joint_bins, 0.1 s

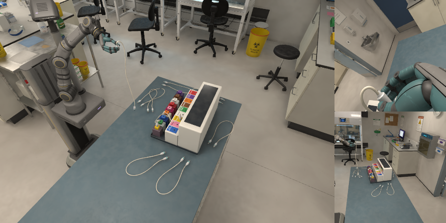R joints -21 3 16 52 130 -79 -33, 487 124 1447, 93 31 -18, 21 -88 -43, 9, tips 12 29 104, 20 51 104, 5 50 105. Torso joints 527. Base. Camera 1193 -603 1977, -34 60 -72, 88 48 -1

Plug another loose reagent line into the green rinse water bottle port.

122 126 134 129 132 122 132 0 128 128 128 128 128 128 128 128 128 128 128 128 128
